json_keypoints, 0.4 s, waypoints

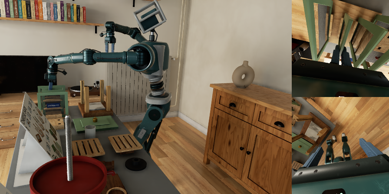R 397 -126 421, 0 0 -100, 0 -100 0, 110. L 667 287 169, 15 5 -99, -60 79 -5, 7. Base. Camera -329 1637 593, 22 -94 -27, -97 -24 6
{"right": {"points": [397.0, -125.9, 540.9, 397.0, -60.9, 420.9, 396.9, -190.9, 420.9]}, "left": {"points": [648.9, 280.9, 287.0, 658.8, 298.3, 167.9, 675.4, 276.5, 169.2]}, "base": [0.0, 0.0, 0.000]}

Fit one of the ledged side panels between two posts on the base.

{"left": {"points": [642.7, 277.2, 345.3, 654.9, 291.6, 226.4, 667.0, 275.7, 227.4]}, "base": [-0.2, -0.1, 0.000]}
